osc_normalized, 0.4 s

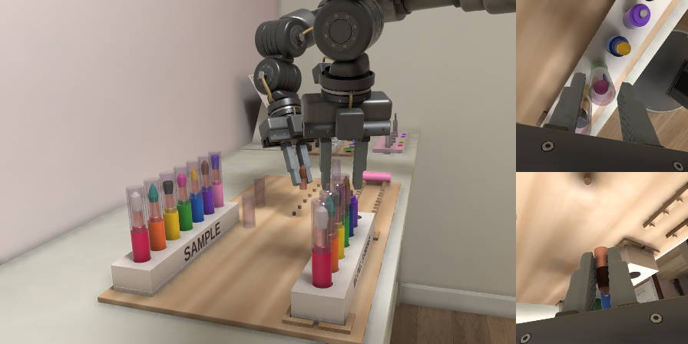R 501 -196 93, -25 39 -89, -83 -55 -1, 13. L 425 14 147, 4 -21 -98, -99 -17 0, 33. Base. Camera 424 650 315, 18 -95 -24, -98 -18 -4

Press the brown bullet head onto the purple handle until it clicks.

[-0.300, 0.435, 0.219, 0.003, 0.004, 0.239, 1.00, 0.020, 0.100, 0.196, 0.000, 0.000, 0.000, 0.39, 0.000, 0.000, 0.000]
